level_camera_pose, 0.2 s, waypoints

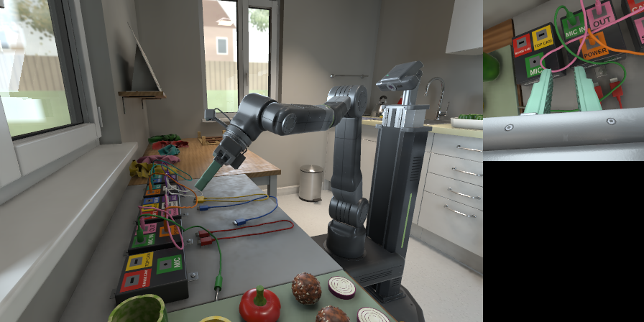R -97 187 518, -61 72 -32, -15 28 95, 24. Base. Camera 1103, 0 25 97, 100 2 0
R476547379439572468485528595024 B500500500

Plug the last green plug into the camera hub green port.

R485544380446572456501553585024
